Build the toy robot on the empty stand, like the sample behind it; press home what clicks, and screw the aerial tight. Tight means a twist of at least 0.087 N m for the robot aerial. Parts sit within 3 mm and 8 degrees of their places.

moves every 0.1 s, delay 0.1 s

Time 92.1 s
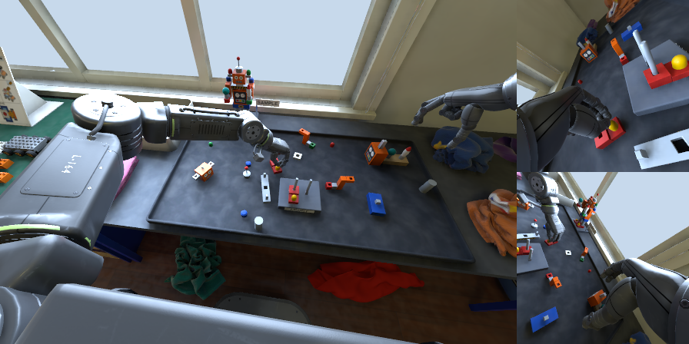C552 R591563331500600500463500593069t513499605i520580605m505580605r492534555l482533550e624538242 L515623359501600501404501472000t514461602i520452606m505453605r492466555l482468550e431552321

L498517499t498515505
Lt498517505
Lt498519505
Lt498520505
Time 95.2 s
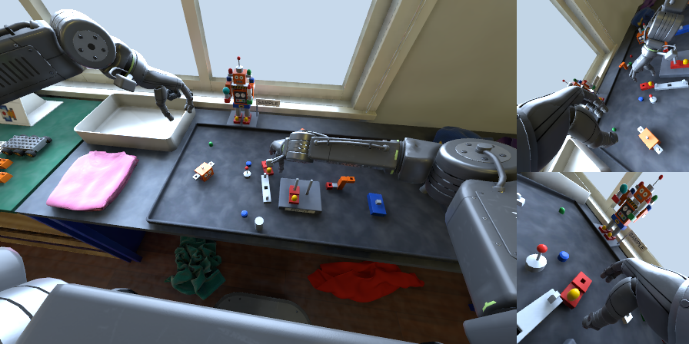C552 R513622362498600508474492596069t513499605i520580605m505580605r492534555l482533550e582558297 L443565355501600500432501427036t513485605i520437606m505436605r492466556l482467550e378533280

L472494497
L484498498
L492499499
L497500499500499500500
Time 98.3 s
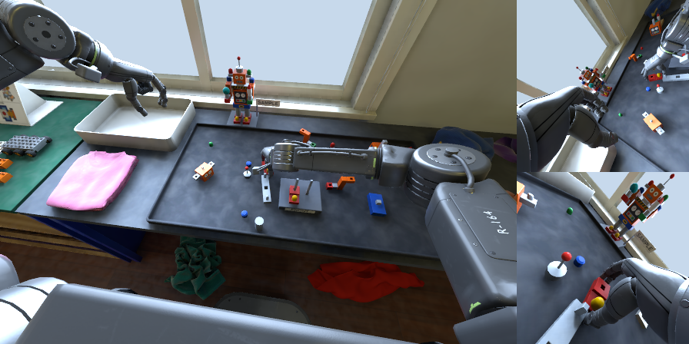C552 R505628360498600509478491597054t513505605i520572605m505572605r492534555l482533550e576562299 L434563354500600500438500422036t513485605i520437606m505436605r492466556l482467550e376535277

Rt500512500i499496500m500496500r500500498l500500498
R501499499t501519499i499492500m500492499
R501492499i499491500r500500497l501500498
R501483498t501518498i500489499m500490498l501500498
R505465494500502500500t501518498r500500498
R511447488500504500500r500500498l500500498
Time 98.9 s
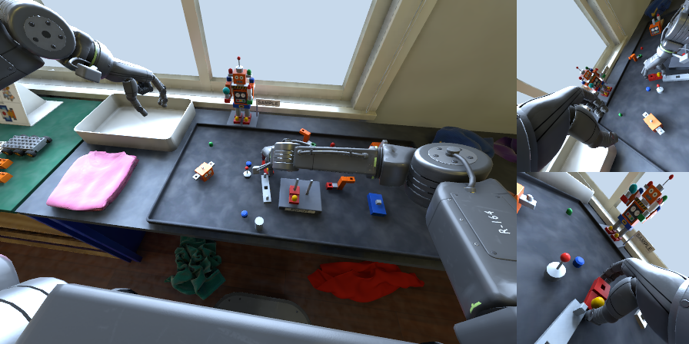C552 R506626360498600509478491597052t513507605i520571605m506572605r492534552l483533547e577561299 L434563354500600500438500422036t513485605i520437606m505436605r492466556l482467550e376535277

R522437476500508500500t501519498i499491500m499491499r500500498l500500498e529465492
R535436462500512500500e539462485
R547445448500516500500r500500498l500500498e546459478 Le501498501
R555456440500518500500e545450472
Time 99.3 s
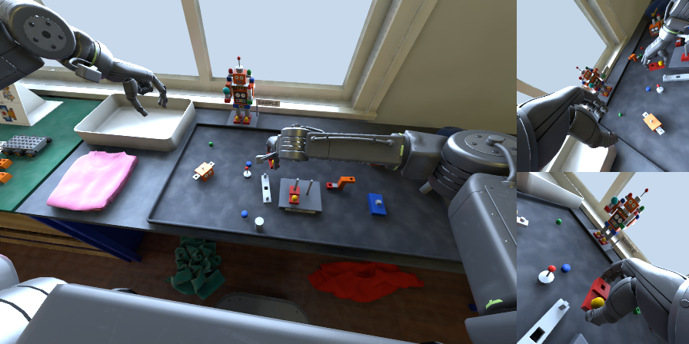C552 R512608353499600510487490599052t513507605i520571605m505571605r492534550l482533545e587550295 L434563354500600500438500422036t513485605i520437606m505436605r492466556l482467550e376535277

R557472438499519500500e539448470
R554486441499518500500r500501498l500501499e532449470
R543500452498515500500e520461477
R531509466499511499500e511473486
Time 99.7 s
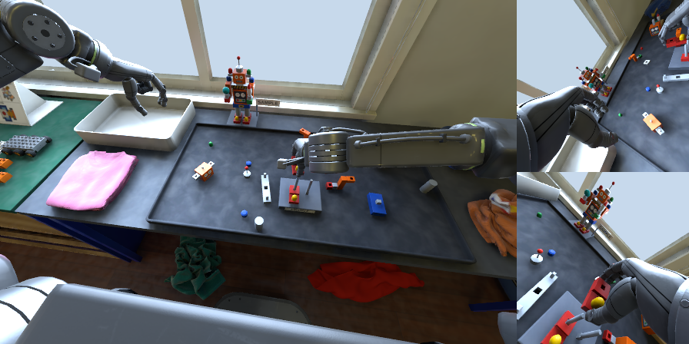C552 R528599335500599510505490599052t513507605i520571606m505571605r492534548l482534544e599535287 L434563355500600500438500422036t513485605i520437606m505436605r492466556l482467550e376534277

R519511479499507499500e503485494
R510510489r499501499l500501499
R505506494
hold
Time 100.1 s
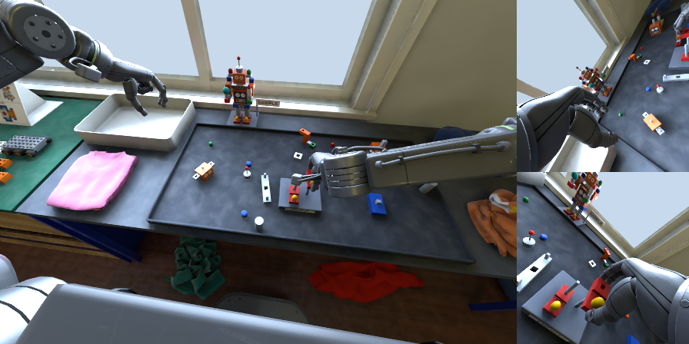C552 R534602328501600509513490599052t513507605i520571606m505571605r492535547l482535543e600531285 L434563355500600500438500422036t513485605i520437606m505436605r492466556l482467550e376534277

hold
hold
hold
R500501499500500502500
R500502500500500503500
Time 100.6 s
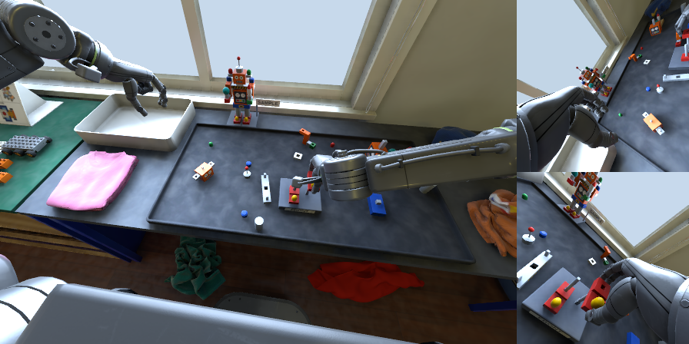C552 R535603328501600509513491599052t513507605i520571606m505571605r491535547l482535543e600532285 L434563355500600500438500422036t513485605i520437606m505436605r492466556l482467550e376534277

R500506500
R501509500
R501513499
R501517499
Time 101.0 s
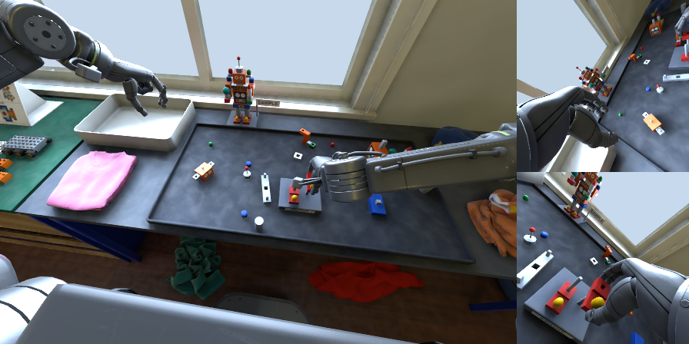C552 R534605328499600509514491599052t513507605i520571606m505571605r491535547l482535543e600534285 L434563355500600500438500422036t513485605i520437606m505436605r492466556l482467550e376534277

R501523499
R501528499e497518506
R500532499e494519508
R500533499e495521507
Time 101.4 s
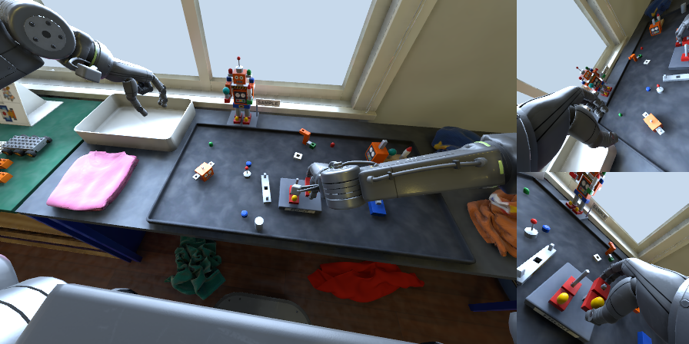C552 R535613328499600509514491599052t513507605i520571606m505571605r491535547l482535543e599539287 L434563355500600500438500422036t513485605i520437606m505436605r492466556l482467550e376534277

R500530499e496518506
R501525498e497516504
R501518498e498510503
R501511499
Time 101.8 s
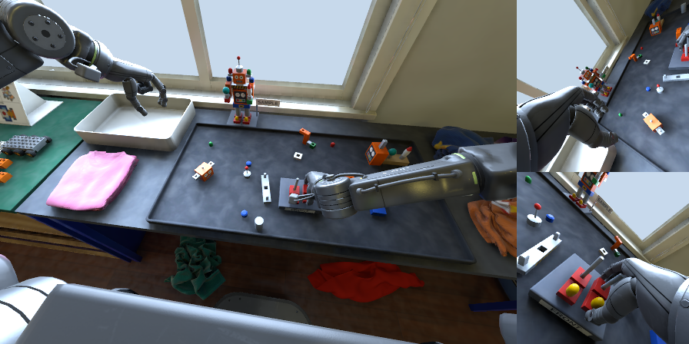C552 R535621328499600509514491599052t513507605i520571606m505571605r491535547l482535543e598544288 L434563355500600500438500422036t513485605i520437606m505436605r492466556l482467550e376534277

hold
R500502499
hold
hold
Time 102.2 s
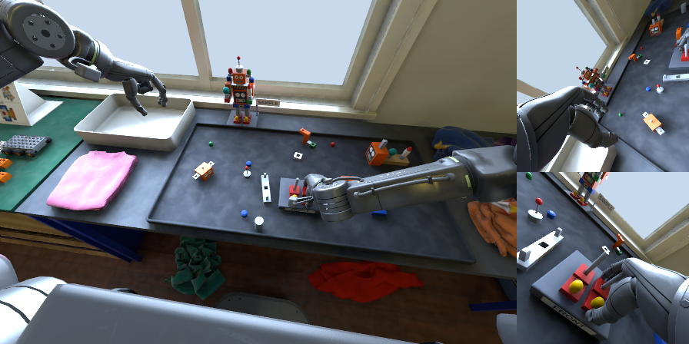C552 R534623328499600509514491599053t513507605i520572606m505572605r491536547l482535543e597545289 L434563355500600500438500422036t513485605i520437606m505436605r492466556l482467550e376534277

Rt500514499i500493500m500493499r500501500
Rt500505500i500497500m500498500r500501500
Rt500499500i500501500m500501500r500499500
Rt500499500i500501500m500501500r500499500
Rt500498500i500502500m500502500
Rt500498500i500502500m500502500
Rt500495500i500505500m500505500r500500501l500500501
Rt500496500r500499503
Rr500499506l500499503
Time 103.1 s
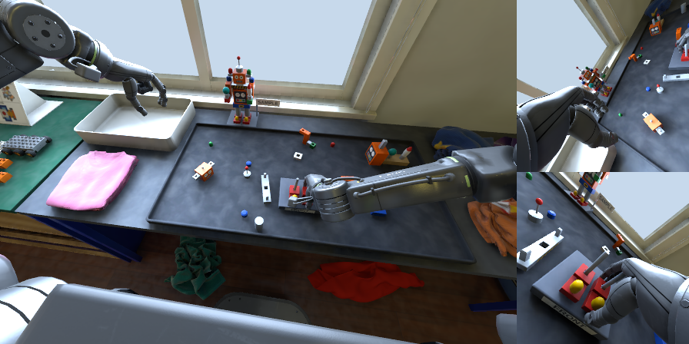C552 R534623328499600509514491599064t513501605i520577606m505577605r492535548l481535543e597545289 L434563355500600500438500422036t513485605i520437606m505436605r492466556l482467550e376534277

Rl501498505
R501498499
R501491499r500500502l500500502
R499480499501499500500t500502500i500498500m500497500r500500503l500500503
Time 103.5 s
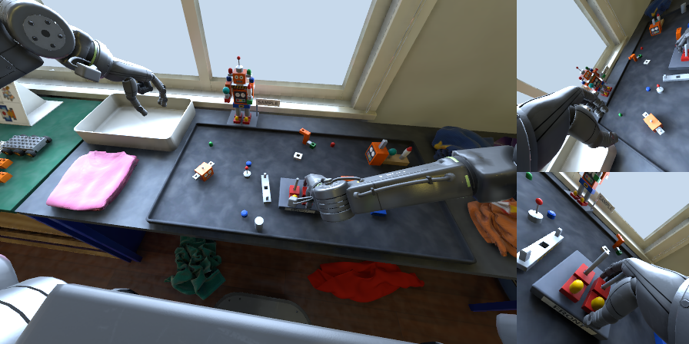C552 R535622328499600509514491599066t512500605i520578606m505578605r492534553l482533548e598544289 L434563355500600500438500422036t513485605i520437606m505436605r492466556l482467550e376534277

R492463500500494500500t500507500i500493500m500492500
R480451500499486500500t500511500i500489500m500488500e498465497
R459454496498472500500t500511500i500489500m500488500e491463502
R439466489497457499500t500509500i500496500m500495500e479467510
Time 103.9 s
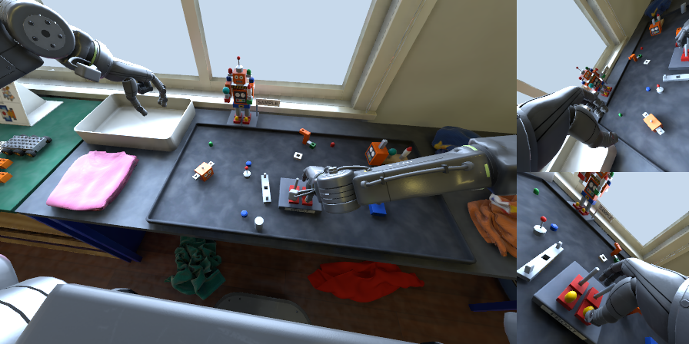C552 R529610328498600508502492600046t513509605i520568606m505567605r492534556l482533550e598536288 L434563355500600500438500422036t513485605i520437606m505436605r492466556l482467550e376534277

R427487474496446498500t500503500i500495500m500496500e473479516
R425503461496441497500t500503500i500500499m500499500e465489521
R435516451497445497500i500497499m500498499e467499521
R449523450497453498500t501509499i500495500m500495499r500500498l500500498
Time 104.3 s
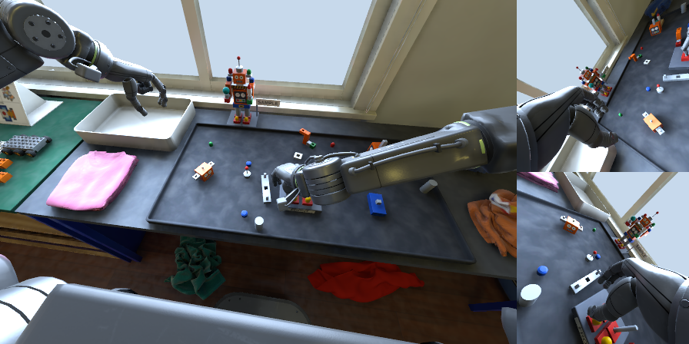C552 R508609319499600503447497585038t513514605i520565605m505565605r492534556l482533550e588531293 L434563355500600500438500422036t513485605i520437606m505436605r492466556l482467550e376534277

R465524457498465499500t500502500i500499501m500499500r500500499l501500500
R477522467498476499500t500508499i500496500m500496500r500500499l500500499
R487517478499485500500t500496500i500501500m500502501r500500501l500500501
R493511487
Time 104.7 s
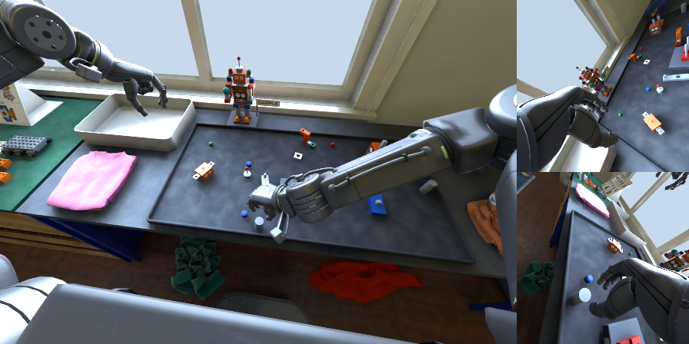C552 R498616308500600501423499564029t513520604i520562605m505561605r492534555l482533549e582534298 L434563355500600500438500422036t513485605i520437606m505436605r492466556l482467550e376534277

Rt500495500m500502500
hold
hold
hold
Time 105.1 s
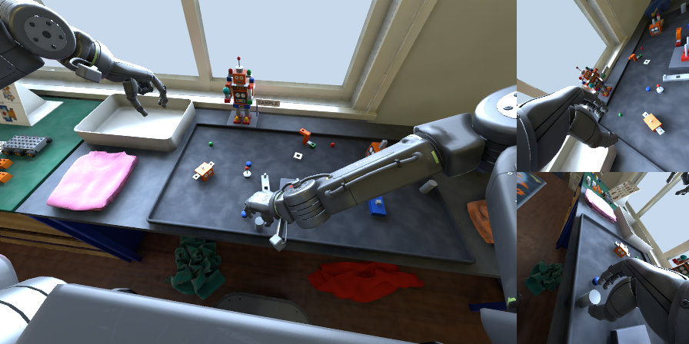C552 R497617306499600501421499562036t513515604i520563605m505563605r492534555l482533550e581536298 L434563355500600500438500422036t513485605i520437606m505436605r492466556l482467550e376534277

R501504499
R501509499499500499500
R501513499
R501514499t500503500i500497500m500498500
R501511499t500508500i500491500m500492500
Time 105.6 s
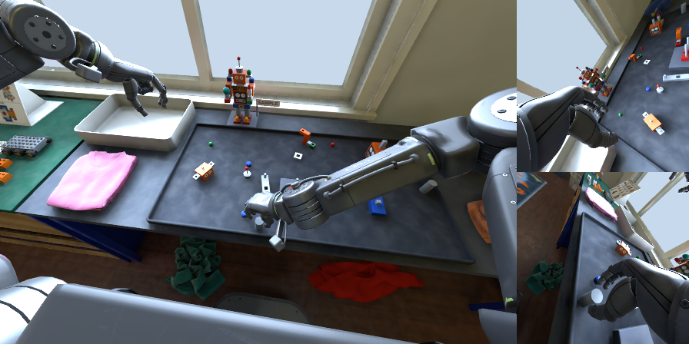C552 R497620306500600500421500562036t513515604i520563605m505563605r492534555l482533550e581538299 L434563355500600500438500422036t513485605i520437606m505436605r492466556l482467550e376534277

Rt500512500i500488500m500488500
Rt500502500i500498500m500498500
Rt500507499i499497499m500497499r500500499l501500499
Rt501513496i499494498m500496498r500500497l501500498
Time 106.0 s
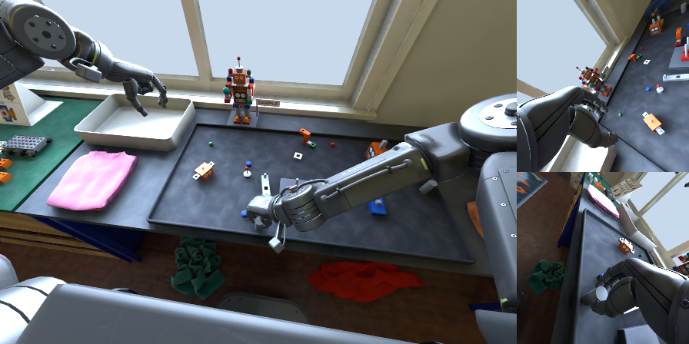C552 R497622306500600500421501562021t513522605i520555606m505556605r492534555l482533550e581540299 L434563355500600500438500422036t513485605i520437606m505436605r492466556l482467550e376534277

R501499499t502518494i499490497m500492497
R503493500m500492497l500500498
R507485503500501500500t501515495r500500498l500500498e505482496
R519473511500503500500t501514496r500500498e515469488
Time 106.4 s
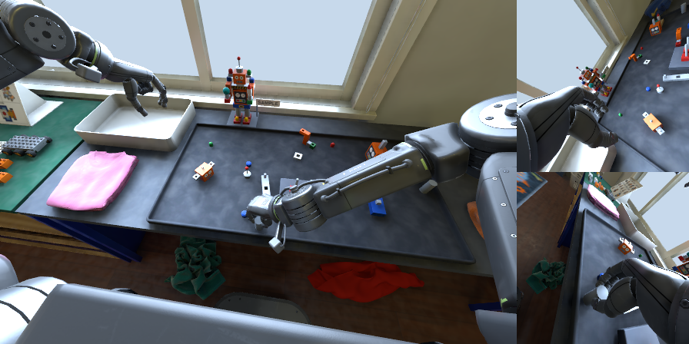C552 R498621306500600499421501562017t513526603i520555605m505555605r492534553l482533548e581539298 L434563355500600500438500422036t513485605i520437606m505436605r492466556l482467550e376534277

R533464521500506500500i498491497r500500498l501500498e526458478
R547458530500509500500r500500498e533450468
R556454536500511501500e538452460
R562454540501513501500t502516495r500500498l500500498e544466455
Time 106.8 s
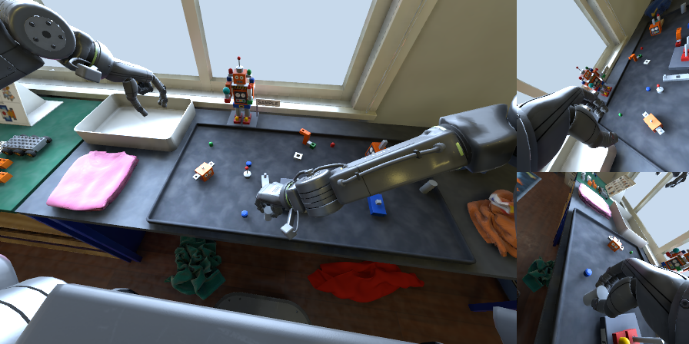C552 R508611313501600499425501567017t513525604i520554605m505555605r492534550l483533546e590525290 L434563355500600500438500422036t513485605i520437606m505436605r492466556l482467550e376534277

R564456542501513500500e548486454
R560463538500512500500e544503459
R552472533500510500500e536514468
R539485524500507500500r500501499l500501499e525516479
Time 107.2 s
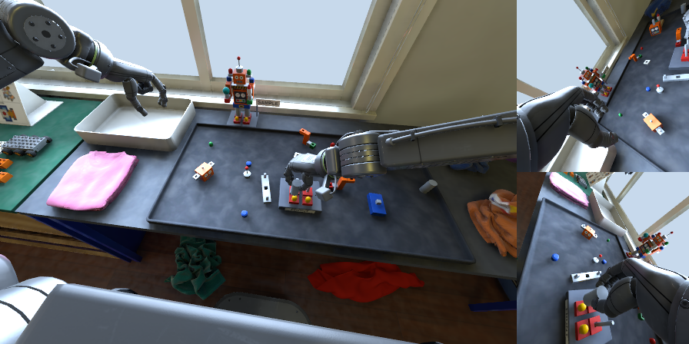C552 R526598326500600500435500576017t513525604i520554605m505555605r492534549l482533544e604522277 L434563355500600500438500422036t513485605i520437606m505436605r492466556l482467550e376534277

R527495516500505500500e516516488
R516501509e508511495
R508502504e504507498
Rr499501499l500501499
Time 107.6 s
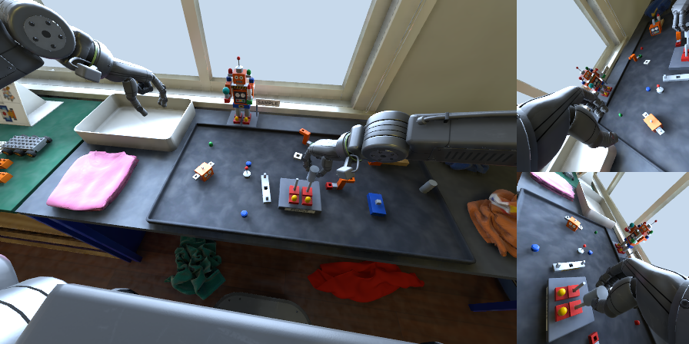C552 R535596331500600499439500579017t513525604i520554605m505555605r492534548l482534543e608526274 L434563355500600500438500422036t513485605i520437606m505436605r492466556l482467550e376534277

hold
hold
R500501498501501499500
R500503498
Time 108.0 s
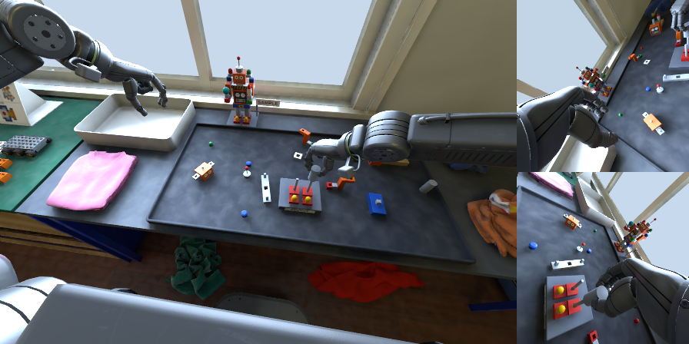C552 R535596331500600500439500580017t513525604i520554605m505555605r491535547l482535542e608527274 L434563355500600500438500422036t513485605i520437606m505436605r492466556l482467550e376534277

R500507498
R500511498
R500515499
R500519499
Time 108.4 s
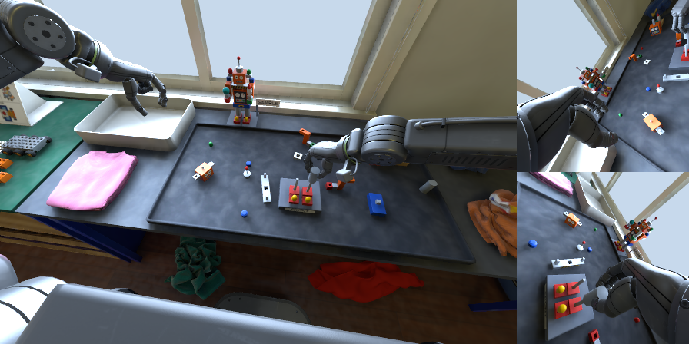C552 R535599331501600500440500580017t513525604i520554605m505555605r491535547l482535542e608528274 L434563355500600500438500422036t513485605i520437606m505436605r492466556l482467550e376534277

R500525499
R500529499
R500529499
R501526499
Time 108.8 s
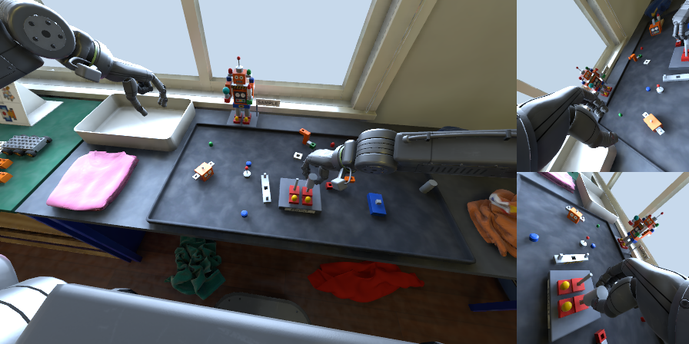C552 R535607331501600500440500580017t513525604i520554605m505555605r491535547l482535542e608534277 L434563355500600500438500422036t513485605i520437606m505436605r492466556l482467550e376534277

R501519499
R501512499
hold
R500502499501500500500
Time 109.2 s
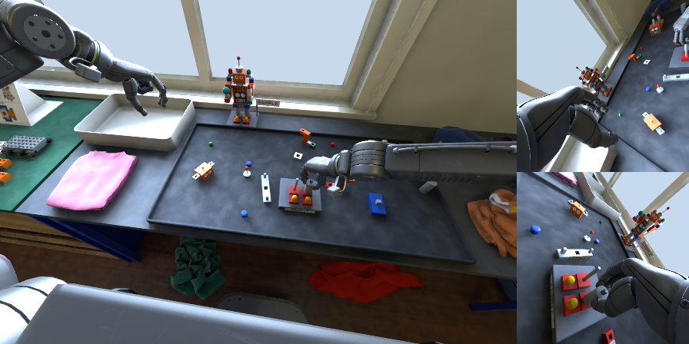C552 R535612331500600500440500580017t513525604i520554605m505555605r491535547l482535542e608537277 L434563355500600500438500422036t513485605i520437606m505436605r492466556l482467550e376534277

hold
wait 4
Rt501512497i499494499m500494498r500501500
Rt500504499i500498499m500498499
Rt500499500i500501500m500501500r500499500
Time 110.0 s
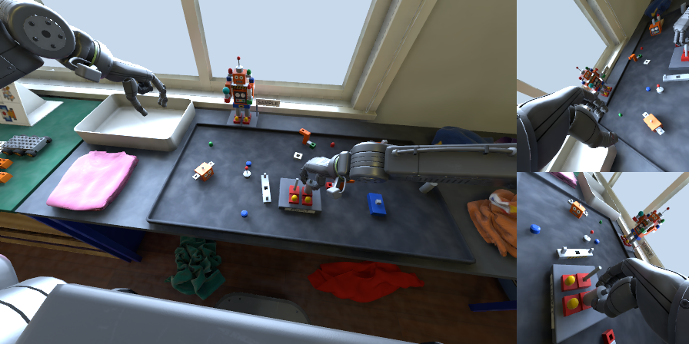C552 R535613331501600501440500580017t513525604i520554605m505555605r491536547l482535542e608537277 L434563355500600500438500422036t513485605i520437606m505436605r492466556l482467550e376534277

Rt500499500i500501500r500499500
Rt500498500i500502500m500502500
Rt500498500i500502500m500502500
Rt500495500i500505500m500506500r500500501l500500501
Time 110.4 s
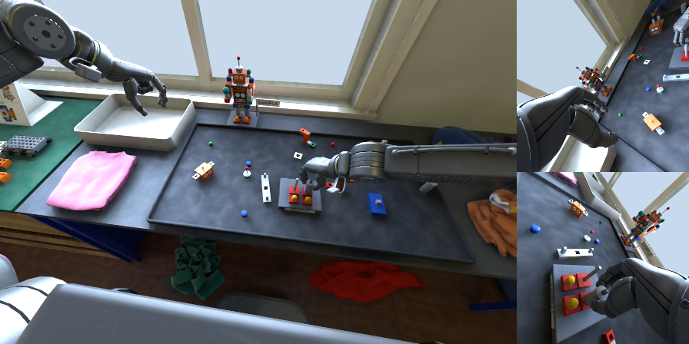C552 R535613331501600501440500580022t513522604i520556605m505557605r491535547l482535542e608537277 L434563355500600500438500422036t513485605i520437606m505436605r492466556l482467550e376534277

Rt500495500i500505500m500505500r500499503l500499503
Rr500501504l501498505
Rr500499505l500499503
R501498499l501498503
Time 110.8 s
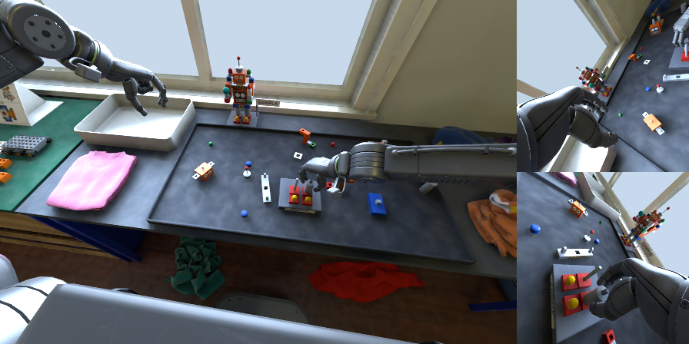C552 R535613331501600501440500580031t513518604i520561605m505562605r491535550l482534546e608537277 L434563355500600500438500422036t513485605i520437606m505436605r492466556l482467550e376534277

R501491499t500499500r500499503l501499502e498491500
R505483499t500498500i500502500m500502500l501499502
R522474500500502500500r500500502e512486481
R543470502500503500500l500500501e523491465
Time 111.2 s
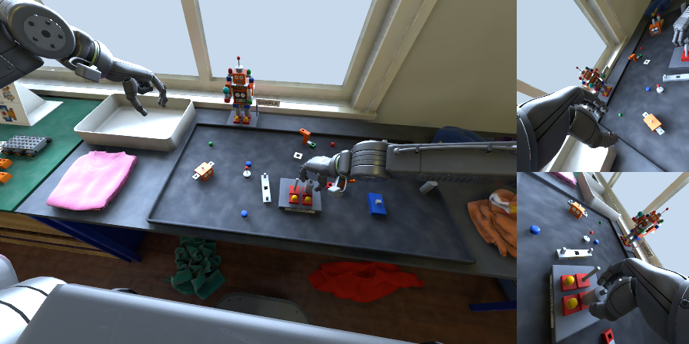C552 R536610331501600501440500580034t513516604i520562605m505563605r492534554l482532548e609534276 L434563355500600500438500422036t513485605i520437606m505436605r492466556l482467550e376534277

R566474504500505500500l500500501e532502451
R583481505500506501500e533511444
R592490505499507501500
R596496505499507500500
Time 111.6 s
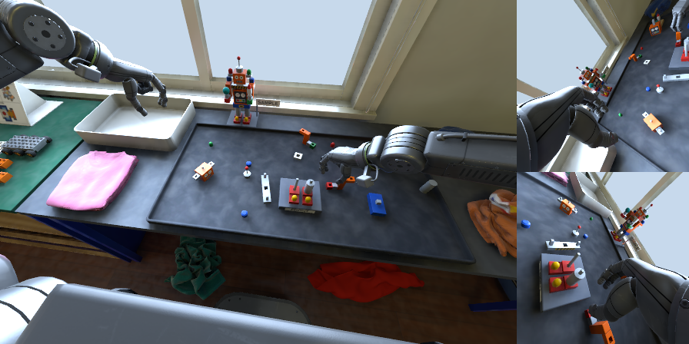C552 R555602332500600501444499583036t512516604i520563605m505564605r492533555l482532549e619536259 L434563355500600500438500422036t513485605i520437606m505436605r492466556l482467550e376534277

R597502505500507500500
R597505505500507500500
R597509505500507500500
R597511505500507499500
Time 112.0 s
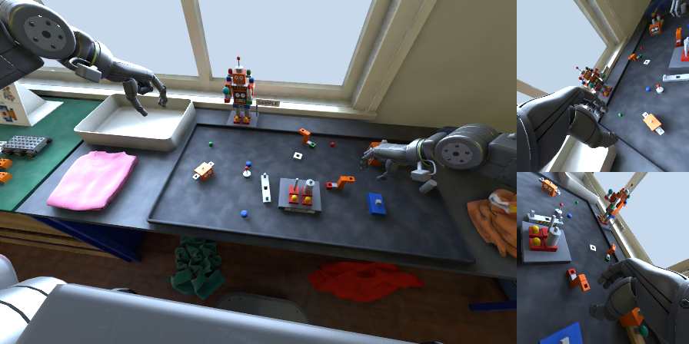C552 R584603334499600500451499587036t512516604i520563605m505564605r492534555l482532549e624541246 L434563355500600500438500422036t513485605i520437606m505436605r492466556l482467550e376534277

R597515505500507499500e502509492
R595518505500507499500e500508502
R588522505500507499500e498508511
R578524504500506499500e496510517
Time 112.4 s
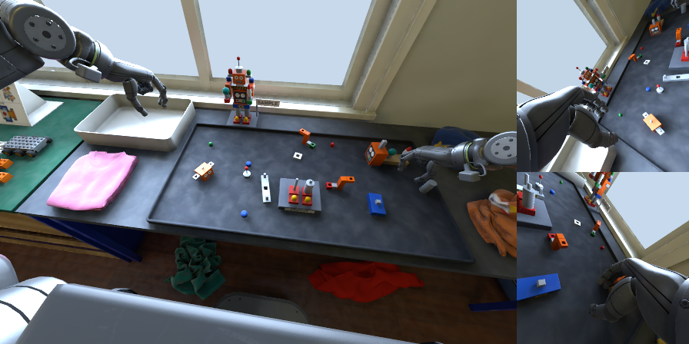C552 R614608336499600500457500590036t512516604i520563605m505564605r492534555l482532549e624545245 L434563355500600500438500422036t513485605i520437606m505436605r492466556l482467550e376534277

R560524503500505499500
R541522502
R524517501
R512511501
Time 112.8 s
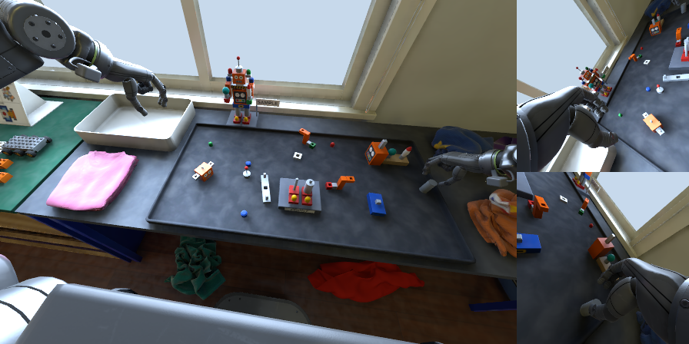C552 R632615337498600500462500592036t512516604i520563605m505564605r492534555l482532550e623547250 L434563355500600500438500422036t513485605i520437606m505436605r492466556l482467550e376534277

R505506500500501499500
hold
hold
hold
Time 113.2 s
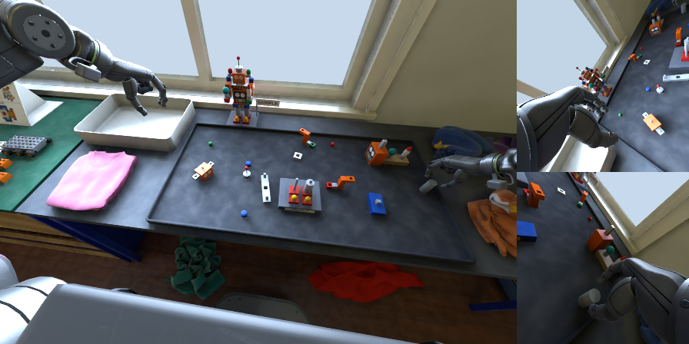C552 R635617337499600500463500593036t512516604i520563605m505564605r492534555l482532550e622548251 L434563355500600500438500422036t513485605i520437606m505436605r492466556l482467550e376534277

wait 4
R498499499
hold
hold
hold
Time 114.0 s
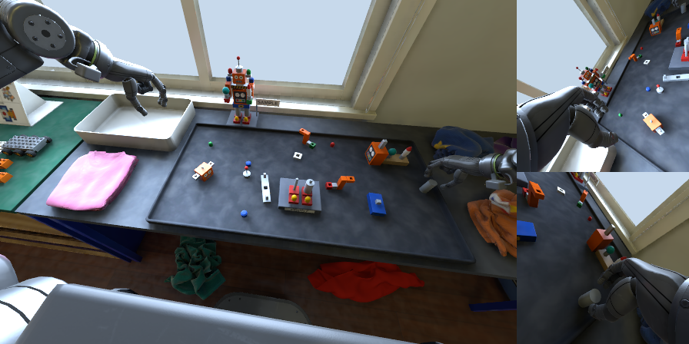C552 R634617337499600500463500593036t512516604i520563605m505564605r492534555l482532550e622548251 L434563355500600500438500422036t513485605i520437606m505436605r492466556l482467550e376534277

hold
R500503500
R500508500501500499500
R500512500
R500514499t500502500i500498500m500498500
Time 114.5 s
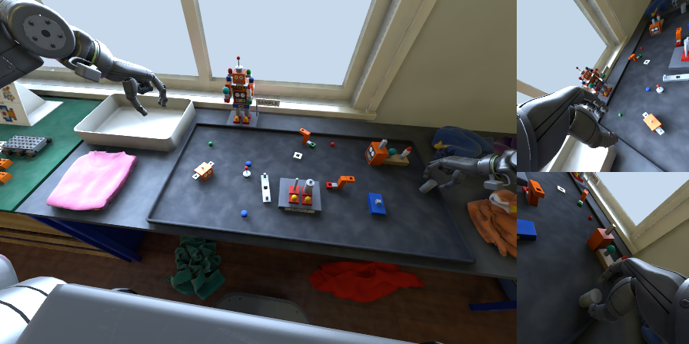C552 R634619337500600500463500593036t512516604i520563605m505564605r492534555l482532550e622549251 L434563355500600500438500422036t513485605i520437606m505436605r492466556l482467550e376534277

Rt500508500i500492500m500492500
R500506499t500511500i500488500m500489500
Rt500510500m500489500
Rt500504500i499499500m500499500
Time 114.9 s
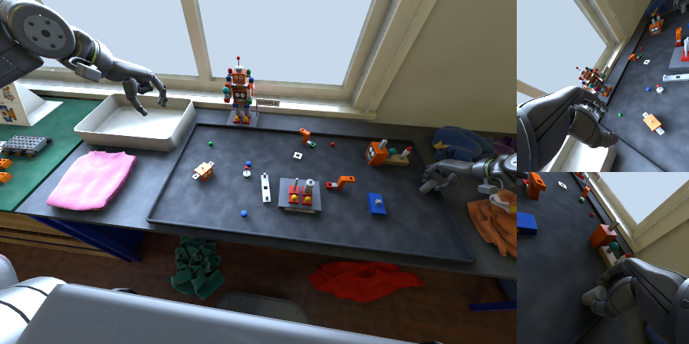C552 R634622337500600500463500593019t512523605i521555606m505555605r492534555l482532550e622550252 L434563355500600500438500422036t513485605i520437606m505436605r492466556l482467550e376534277

Rt501509497i499497498m500499498r500501498l500501499
Rt502516494i498494497m499496497r500500497l501500498
hold
R499498499t502515496i499490498m500492498r500500498l501500498
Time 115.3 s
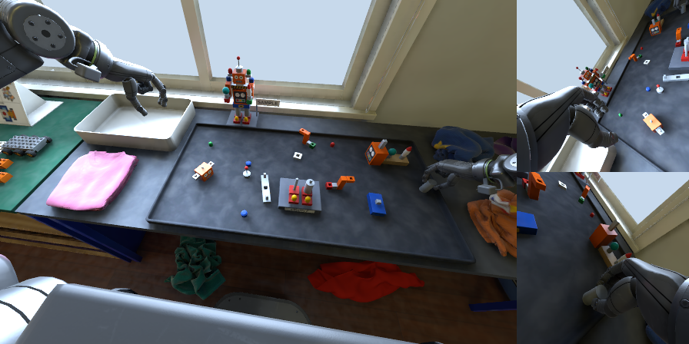C552 R634622337500600500463500593017t513526603i520556605m505555604r492534553l483533548e622550252 L434563355500600500438500422036t513485605i520437606m505436605r492466556l482467550e376534277

R497491499t501513496r500500498l501500498
R492483499i499489497r500500498
R475473498t501515495r500500498l500500498
R455465497
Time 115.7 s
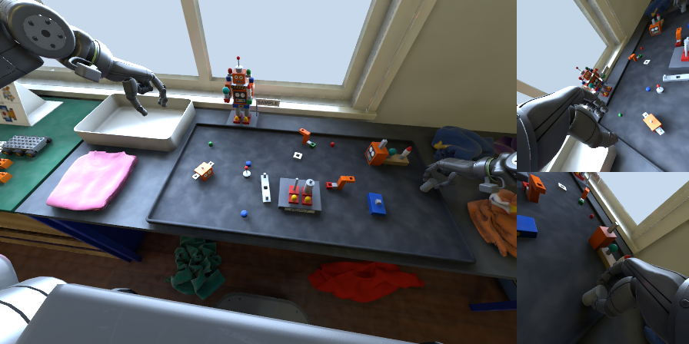C552 R632618337500600500463500593017t512525604i520555605m506554605r492534551l483533546e623548250 L434563355500600500438500422036t513485605i520437606m505436605r492466556l482467550e376534277

R436462496i498491497r500500498l500500498e504480481
R423463496e503481485
R415466495
R411469494
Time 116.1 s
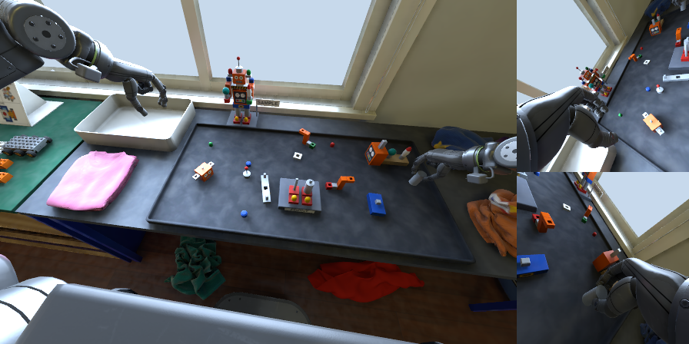C552 R612608336501600500463500593017t512525604i520555605m506554605r492533549l482533544e624543244 L434563355500600500438500422036t513485605i520437606m505436605r492466556l482467550e376534277

R409471494t502515495r500501499l500501500
R408473494
R407476494
R407478495500499501500
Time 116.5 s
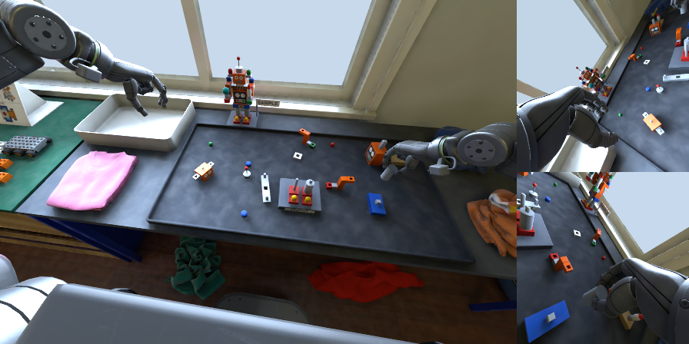C552 R584599335501600500463500593017t513525604i520555605m506554605r492534548l482533544e623539248 L434563355500600500438500422036t513485605i520437606m505436605r492466556l482467550e376534277

R407480495
R407482494
R407485494e470480556
R408488493e462481560
